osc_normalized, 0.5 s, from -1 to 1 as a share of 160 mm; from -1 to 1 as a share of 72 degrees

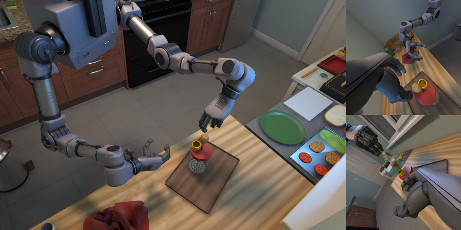R 478 -130 223, -32 93 -20, 93 26 -27, 55, tips 15 12 124, 24 82 125, 5 82 126, -11 40 66, -27 38 59. L 630 -4 336, 0 0 -100, 25 97 0, 51, tips 15 -14 124, 23 -80 126, 5 -80 125, -11 -40 66, -27 -38 60. Base. Camera 756 -592 998, -30 61 -74, 86 50 7

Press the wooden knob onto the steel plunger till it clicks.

done
